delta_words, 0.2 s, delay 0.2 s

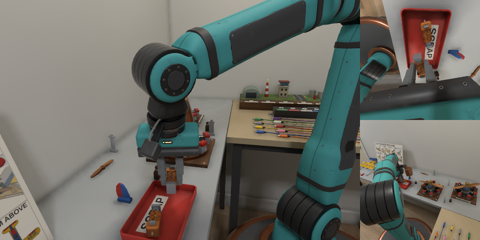R -26 263 398, 1 99 17, -100 0 2, 21. Camera 341, -1 32 95, 100 3 0

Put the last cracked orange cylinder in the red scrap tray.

R left 1 down 6 near 1 tipaway 0 close 21
